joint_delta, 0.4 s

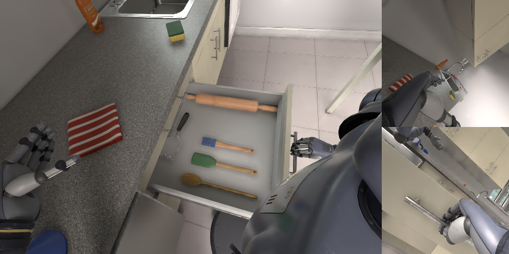R joints -54 17 22 86 -37 68 43, 160 -325 41, 59 39 -71, 59 40 70, 4, tips 16 35 123, 20 54 125, 5 54 125, -12 57 121, -28 53 109. L joints 23 22 37 125 86 -83 65, 456 278 565, 20 -98 1, -98 -20 -4, 96, tips 15 12 123, 21 -106 124, 4 -106 125, -13 -107 122, -28 -104 102. Torso joints 743. Camera 150 148 839, 47 -24 -85, -64 -76 -13

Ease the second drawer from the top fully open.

R497504505494507509502496t503529486i499481491m500491495r501498499l501498499 L500500500502500500501500
